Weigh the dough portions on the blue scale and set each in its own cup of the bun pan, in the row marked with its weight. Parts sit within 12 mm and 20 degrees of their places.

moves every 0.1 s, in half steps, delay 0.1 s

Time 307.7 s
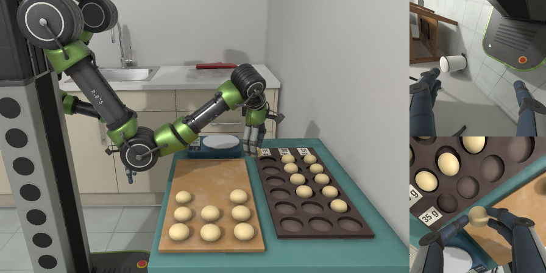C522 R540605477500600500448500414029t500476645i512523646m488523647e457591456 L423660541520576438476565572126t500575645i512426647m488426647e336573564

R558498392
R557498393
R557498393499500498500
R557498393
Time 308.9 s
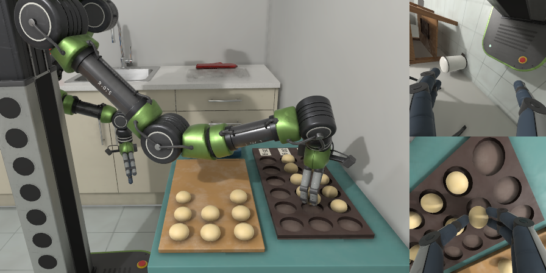C522 R566616429500600500449500414028t500477644i512522646m488522647e475575436 L423660541520576438476565572126t500575645i512426647m488426647e336573564

hold
R498502501
hold
R498498501
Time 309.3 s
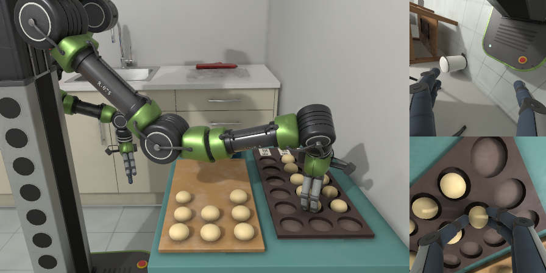C522 R567618429500600500449500414028t500477644i512522646m488522647e475576436 L423660541520576438476565572126t500575645i512426647m488426647e336573564

hold
hold
hold
R497496503
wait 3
Rt500505499i500495499m500496499
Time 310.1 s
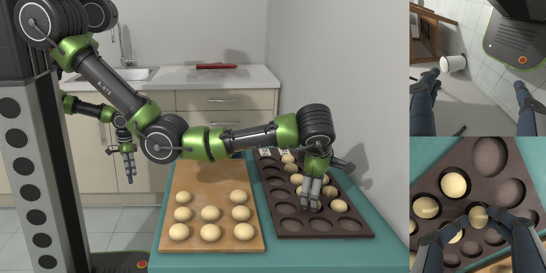C522 R566617429500600500449500414028t500477644i512522646m488522647e475576436 L423660541520576438476565572126t500575645i512426647m488426647e336573564

R497496500t500502500i500498500m500499500
R497494500t500499500i500501500m500501500
R497490500t500498500i500502500m500502500
R496478501t500497500i500504500m500503500
R491462502t500496500i500504500m500504500
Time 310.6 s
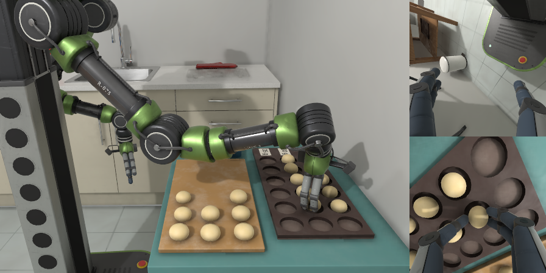C522 R566617429500600500449500414032t500475645i512524647m488524647e475576436 L423660541520576438476565572126t500575645i512426647m488426647e336573564

R477448506t500488500i500512500m500513500
R458444509t500488501i500512500m500513500
R438454513t500490501i500510500
R422468516
